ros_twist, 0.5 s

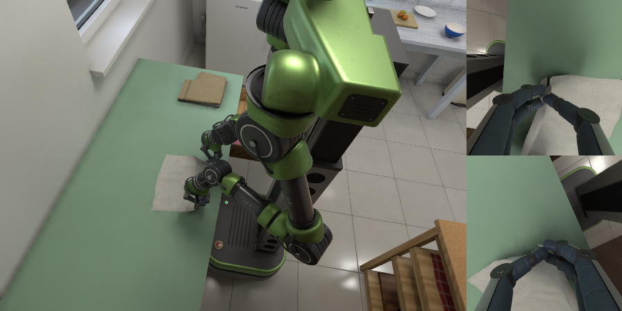R 252 -60 187, 0 1 -100, -91 41 1, 0, tips 0 -3 141, 12 7 145, -12 6 144. L 262 158 193, -1 0 -100, 99 12 -1, 0, tips 0 6 142, 12 -6 145, -12 -6 145. Base. Camera 147 617 1190, 1 -58 -82, -98 -15 9

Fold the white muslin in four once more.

right_twist: {linear: {x: -0.030, y: -0.002, z: -0.027}, angular: {x: 0.03, y: 0.07, z: 0.10}}
right_gripper: {position: 0.000}
right_thumb: {thumb_x: 0.000, thumb_y: 0.000, thumb_z: 0.000}
right_index: {index_x: 0.000, index_y: 0.000, index_z: 0.000}
right_middle: {middle_x: 0.000, middle_y: 0.000, middle_z: 0.000}
left_twist: {linear: {x: -0.030, y: 0.000, z: -0.031}, angular: {x: -0.02, y: 0.11, z: -0.02}}
left_gripper: {position: 0.000}
left_thumb: {thumb_x: 0.000, thumb_y: 0.000, thumb_z: 0.000}
left_index: {index_x: 0.000, index_y: 0.000, index_z: 0.000}
left_middle: {middle_x: 0.000, middle_y: 0.000, middle_z: 0.000}
cmd_vel: {linear: {x: 0.000, y: 0.000}, angular: {z: 0.000}}
